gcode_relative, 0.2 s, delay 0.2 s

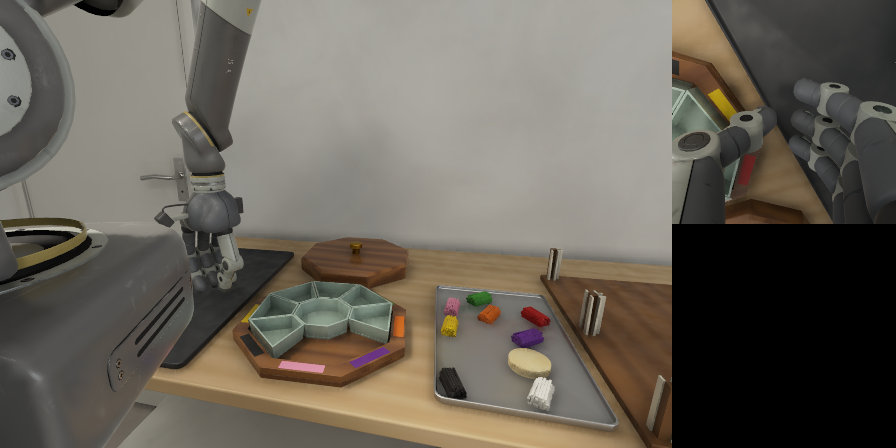R 515 -1 900, -1 0 -100, 68 73 0, 13, tips 0 -19 176, 30 17 178, 0 17 178, -30 17 178. Base. Camera -155 -222 1193, 96 -1 -27, -2 -100 -2

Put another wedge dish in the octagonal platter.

G91 G1 X16.5 Y42.0 Z-0.3 A-0.1 B0.1 C-15.1 S13.3
